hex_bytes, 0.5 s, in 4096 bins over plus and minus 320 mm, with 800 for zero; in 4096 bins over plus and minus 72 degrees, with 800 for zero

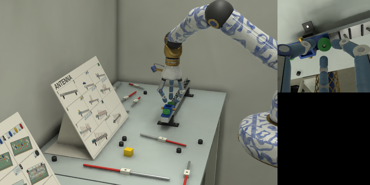R 148 609 1689, 0 100 0, 90 0 43, 36, tips 0 -26 147, 22 13 147, -22 13 147. Base. Camera 713, 1 33 94, 100 -2 0

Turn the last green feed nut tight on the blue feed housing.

806800870800800800BF1800800800800800800800800800800800800
